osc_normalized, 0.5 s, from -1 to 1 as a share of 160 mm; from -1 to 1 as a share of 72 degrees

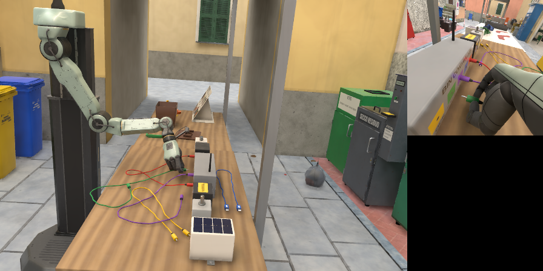R 206 644 35, 5 40 -92, 100 -8 2, 2, tips 23 41 128, 25 68 130, 8 55 74, -14 52 66. Base. Camera 1723 696 697, -96 3 -29, 1 100 7

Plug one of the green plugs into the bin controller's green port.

[0.007, 0.140, 0.001, -0.036, 0.006, 0.000, 1.00, -0.002, 0.004, 0.005, 0.000, 0.000, 0.000, 0.000, -0.004, 0.009, 0.000, 0.000, 0.010, 0.000, 0.000, 0.000]
